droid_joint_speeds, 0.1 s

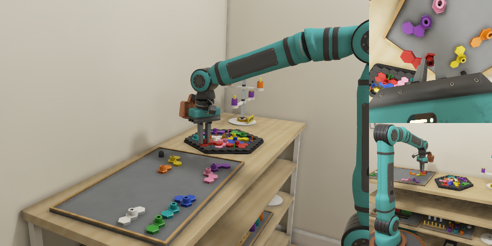R joints 21 0 110 0 69 29, 603 -210 100, 0 1 -100, 77 63 1, 18. Camera 433 1058 511, 18 -95 -26, -98 -19 0

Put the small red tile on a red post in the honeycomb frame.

[0.36, 0.16, -0.19, 0.01, 0.02, 0.26, 1.00]
